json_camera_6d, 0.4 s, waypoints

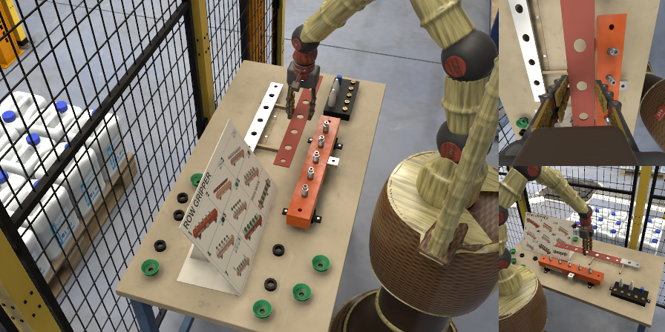R 166 -174 1720, 2 68 73, 95 22 -22, 49. Base. Camera 2136, -2 -69 -72
{"arm": {"position": [0.166, -0.174, 1.720], "rotation": [0.313, -0.699, 0.643, 0.950, 0.219, -0.225], "gripper": 0.049}, "base": [0.000, 0.000, 0.000]}

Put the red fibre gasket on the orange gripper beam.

{"arm": {"position": [0.211, -0.063, 1.676], "rotation": [0.313, -0.694, 0.648, 0.950, 0.216, -0.227], "gripper": 0.038}, "base": [0.000, 0.000, 0.000]}
